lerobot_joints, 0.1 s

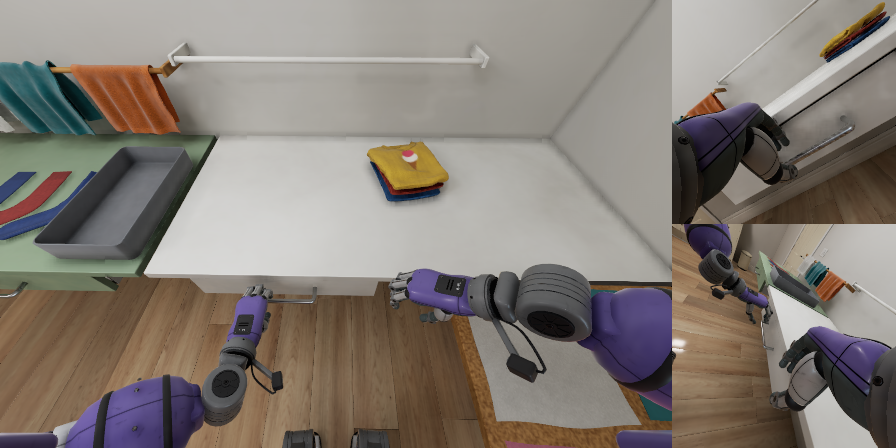R joints 21 72 -37 136 -124 37 172, 304 -145 884, 7 11 -99, 49 86 13, 40, tips 15 19 124, 21 74 125, 4 74 125, -12 75 122. L joints 20 48 -66 108 -59 -59 108, 360 172 747, 51 0 -86, -86 -1 -51, 32, tips 15 -24 124, 21 -70 126, 4 -70 125, -13 -71 121. Torso joints 473. Base. Head 0 52. Camera 141 0 1356, 62 0 -78, 0 -100 0
{"right_j1.pos": 21.3, "right_j2.pos": 71.6, "right_j3.pos": -36.6, "right_j4.pos": 136.2, "right_j5.pos": -123.7, "right_j6.pos": 36.6, "right_j7.pos": 172.3, "right_grip.pos": 42, "right_thumb_x.pos": 14.6, "right_thumb_y.pos": 19.0, "right_thumb_z.pos": 124.2, "right_index_x.pos": 21.0, "right_index_y.pos": 74.4, "right_index_z.pos": 125.5, "right_middle_x.pos": 3.9, "right_middle_y.pos": 74.3, "right_middle_z.pos": 125.0, "right_ring_x.pos": -12.2, "right_ring_y.pos": 75.0, "right_ring_z.pos": 121.7, "left_j1.pos": 19.9, "left_j2.pos": 47.9, "left_j3.pos": -66.1, "left_j4.pos": 108.5, "left_j5.pos": -59.4, "left_j6.pos": -59.3, "left_j7.pos": 108.0, "left_grip.pos": 33, "left_thumb_x.pos": 15.2, "left_thumb_y.pos": -23.5, "left_thumb_z.pos": 124.5, "left_index_x.pos": 20.6, "left_index_y.pos": -70.2, "left_index_z.pos": 125.5, "left_middle_x.pos": 3.6, "left_middle_y.pos": -70.4, "left_middle_z.pos": 125.1, "left_ring_x.pos": -12.7, "left_ring_y.pos": -71.3, "left_ring_z.pos": 121.3, "t1.pos": 473.5, "forward.pos": 0.0, "left.pos": 0.0, "turn_left.pos": 0.0, "pan.pos": 0.0, "tilt.pos": 51.7}

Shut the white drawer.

{"right_j1.pos": 21.3, "right_j2.pos": 71.7, "right_j3.pos": -36.6, "right_j4.pos": 136.2, "right_j5.pos": -123.6, "right_j6.pos": 36.6, "right_j7.pos": 172.3, "right_grip.pos": 42, "right_thumb_x.pos": 14.7, "right_thumb_y.pos": 18.8, "right_thumb_z.pos": 124.3, "right_index_x.pos": 21.0, "right_index_y.pos": 74.6, "right_index_z.pos": 125.5, "right_middle_x.pos": 3.9, "right_middle_y.pos": 74.4, "right_middle_z.pos": 124.9, "right_ring_x.pos": -12.2, "right_ring_y.pos": 75.1, "right_ring_z.pos": 121.7, "left_j1.pos": 18.6, "left_j2.pos": 50.3, "left_j3.pos": -65.7, "left_j4.pos": 112.8, "left_j5.pos": -57.8, "left_j6.pos": -60.5, "left_j7.pos": 106.1, "left_grip.pos": 59, "left_thumb_x.pos": 15.2, "left_thumb_y.pos": -10.3, "left_thumb_z.pos": 124.5, "left_index_x.pos": 20.6, "left_index_y.pos": -83.5, "left_index_z.pos": 125.5, "left_middle_x.pos": 3.6, "left_middle_y.pos": -83.7, "left_middle_z.pos": 125.1, "left_ring_x.pos": -12.7, "left_ring_y.pos": -84.0, "left_ring_z.pos": 121.3, "t1.pos": 473.5, "forward.pos": 0.0, "left.pos": 0.0, "turn_left.pos": 0.0, "pan.pos": 0.0, "tilt.pos": 51.8}
